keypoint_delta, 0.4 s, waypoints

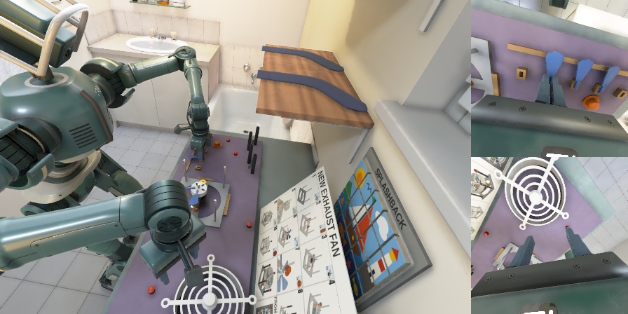R -82 492 203, -1 100 0, -69 0 -72, 63. L -99 634 709, 0 100 0, 15 0 99, 4. Base. Camera 675, 5 66 75, 100 -7 0

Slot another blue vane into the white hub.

R500500500 L501462493500500497500500506 B500500500
